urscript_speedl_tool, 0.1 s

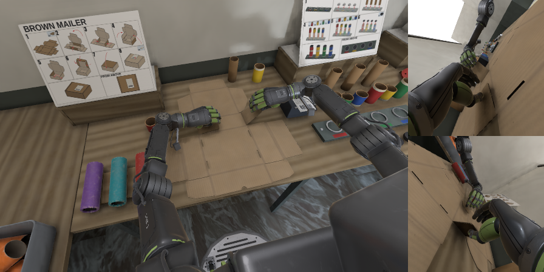R 209 612 579, -58 79 19, -78 -49 -38, 28, tips 15 25 124, 21 68 125, 4 68 125, -12 69 122, -27 71 109. L 25 650 540, 57 70 43, -80 60 8, 25, tips 15 -28 124, 21 -68 125, 4 -68 125, -12 -68 122, -28 -70 109. Base. Camera 686, -2 81 59, 100 3 0

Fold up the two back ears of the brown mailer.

speedl(in_tool([-0.017, 0.176, 0.054, 0.11, -0.01, -0.04]), a=5) # right
rq_move(184) # right
set_thumb([0.000, 0.000, 0.000]) # right
set_index([0.000, 0.000, 0.000]) # right
set_middle([0.000, 0.000, 0.000]) # right
set_ring([0.000, 0.000, 0.000]) # right
set_little([0.000, 0.000, 0.000]) # right
speedl(in_tool([0.000, 0.000, 0.000, 0.00, 0.00, 0.00]), a=5) # left
rq_move(147) # left
set_thumb([0.000, 0.000, 0.000]) # left
set_index([0.000, 0.000, 0.000]) # left
set_middle([0.000, 0.000, 0.000]) # left
set_ring([0.000, 0.000, 0.000]) # left
set_little([0.000, 0.000, 0.000]) # left
set_base([0.000, 0.000, 0.00])
